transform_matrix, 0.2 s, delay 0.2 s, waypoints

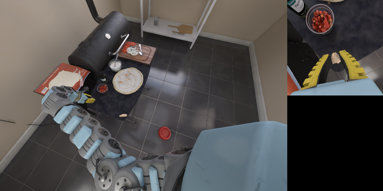R 728 -209 790, -11 -31 -94, -93 36 -1, 23. Base. Camera 239 -58 1497, 13 -40 -91, -95 -31 0
matrix: -0.340 -0.934 -0.111 0.728 -0.880 0.358 -0.313 -0.209 0.331 -0.009 -0.943 0.790; gripper: 0.023
base: 0.000 0.000 0.000

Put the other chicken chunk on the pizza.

matrix: -0.345 -0.931 -0.122 0.700 -0.875 0.366 -0.318 -0.222 0.340 -0.003 -0.940 0.803; gripper: 0.018
